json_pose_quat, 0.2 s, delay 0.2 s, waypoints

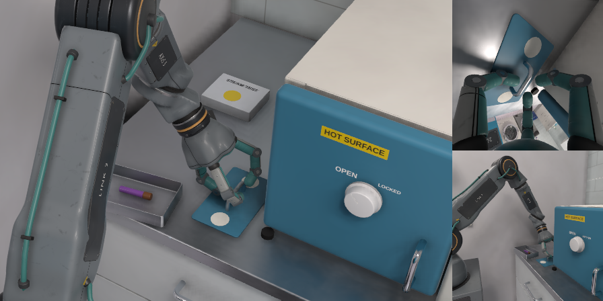R 550 0 25, 11 -56 -82, -1 -83 56, 29, tips 0 -23 133, 20 11 133, -19 11 132. Camera -285 -407 930, 67 35 -66, 50 -87 4
{"arm": {"position": [0.550, 0.000, 0.025], "rotation": [0.292, 0.955, 0.013, 0.052], "gripper": 0.029, "thumb": [0.000, -0.023, 0.133], "index": [0.020, 0.011, 0.133], "middle": [-0.019, 0.011, 0.132]}}

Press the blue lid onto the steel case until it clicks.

{"arm": {"position": [0.551, 0.000, 0.026], "rotation": [0.290, 0.955, 0.015, 0.053], "gripper": 0.014, "thumb": [0.000, -0.014, 0.133], "index": [0.013, 0.008, 0.133], "middle": [-0.012, 0.008, 0.132]}}
